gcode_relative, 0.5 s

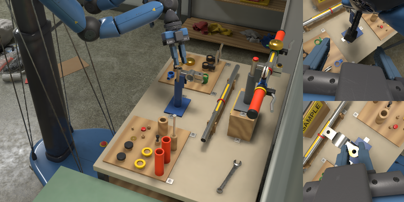R 591 -4 224, 40 -41 -82, -70 -71 1, 22. L 464 131 304, 53 -52 -67, -69 -72 1, 94. Base. Camera 1016 -1218 1088, -32 70 -64, 91 40 -1

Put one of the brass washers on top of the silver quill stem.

T1 G91 G1 X-1.2 Y0.4 Z-0.1 A0.0 B0.0 C0.0 S19.5
